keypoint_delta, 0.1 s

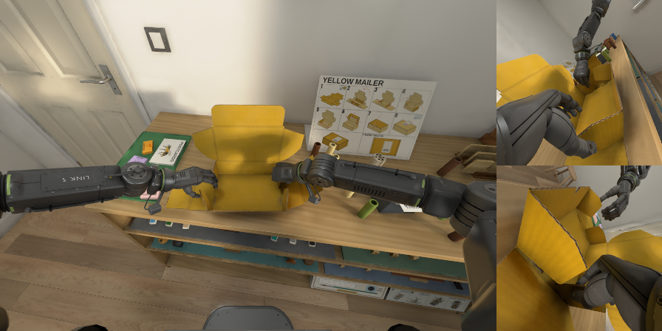R 112 537 403, 7 87 49, -99 0 14, 0, tips 13 33 104, 14 43 105, 6 38 53, -8 36 47, -18 35 43. L -134 499 332, 34 93 16, -84 37 -39, 53, tips 13 -7 105, 18 -72 105, 4 -73 105, -11 -74 102, -23 -75 91. Base. Head 0 49. Camera 582, 0 75 66, 100 0 0

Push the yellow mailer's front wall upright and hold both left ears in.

R500502501501501499501501499t507520491i504479489m500500500r500499500l500500500 L522499521496502497512499480t500501500i500499500m500500500r500500500 B500500500 E500499
